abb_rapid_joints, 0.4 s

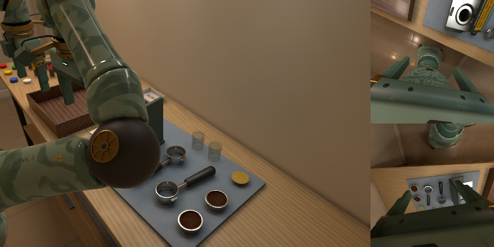R joints 135 59 -78 122 -111 149 -167, 325 -253 372, 0 0 -100, 0 100 0, 110. L joints 140 18 -92 108 164 -108 123, 348 24 337, 0 0 -100, 0 -100 0, 110. Torso joints 279. Base. Camera 53 -730 694, 65 51 -56, 64 -77 4
T_ROB_R: MoveAbsJ [135.1,58.5,-78.3,121.6,-110.7,149.1,-167.4], vmax, fine, tool0;
T_ROB_R: g_MoveTo 110.0;
T_ROB_L: MoveAbsJ [140.2,18.2,-92.4,107.7,163.9,-107.5,122.5], vmax, fine, tool0;
T_ROB_L: g_MoveTo 110.0;
Set_torso [278.7];
Set_base [0.0,0.0,0.0];

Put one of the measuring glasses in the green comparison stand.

T_ROB_R: MoveAbsJ [135.1,58.7,-78.3,121.6,-110.7,149.1,-167.5], vmax, fine, tool0;
T_ROB_L: MoveAbsJ [140.3,18.1,-92.4,107.7,163.9,-107.5,122.6], vmax, fine, tool0;
Set_base [50.2,72.3,-3.1];
